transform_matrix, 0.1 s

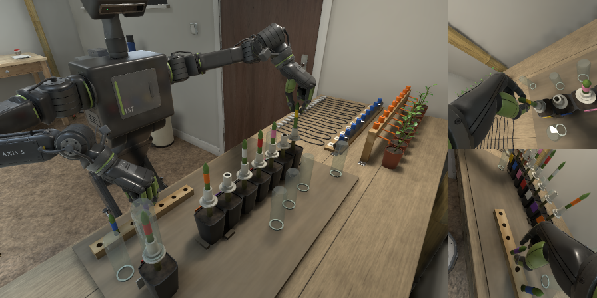R 392 -202 79, 0 0 -100, 71 71 0, 13, tips 15 27 125, 15 67 126, 6 43 74, -10 40 66, -22 39 60. L 561 267 230, -1 0 -100, -97 -25 0, 2, tips 15 -34 124, 16 -58 125, 7 -44 66, -10 -41 59, -21 -41 54. Base. Camera 880 -413 520, -59 63 -51, 74 67 -3
right matrix: -0.705 0.709 0.001 0.392 0.709 0.705 0.001 -0.202 0.000 0.002 -1.000 0.079; gripper: 0.013; thumb: 0.015 0.027 0.125; index: 0.015 0.067 0.126; middle: 0.006 0.043 0.074; ring: -0.010 0.040 0.066; little: -0.022 0.039 0.060
left matrix: 0.245 -0.969 -0.005 0.561 -0.969 -0.245 0.004 0.267 -0.005 0.004 -1.000 0.230; gripper: 0.002; thumb: 0.015 -0.034 0.124; index: 0.016 -0.058 0.125; middle: 0.007 -0.044 0.066; ring: -0.010 -0.041 0.059; little: -0.021 -0.041 0.054
base: 0.000 0.000 0.000

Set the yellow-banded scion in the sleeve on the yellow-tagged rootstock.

right matrix: -0.705 0.709 0.001 0.392 0.709 0.705 0.002 -0.202 0.001 0.002 -1.000 0.079; index: 0.014 0.067 0.125; middle: 0.006 0.043 0.075; little: -0.021 0.039 0.059
left matrix: 0.246 -0.969 -0.006 0.561 -0.969 -0.246 0.003 0.267 -0.005 0.005 -1.000 0.223; gripper: 0.000; thumb: 0.016 -0.041 0.122; index: 0.017 -0.051 0.124
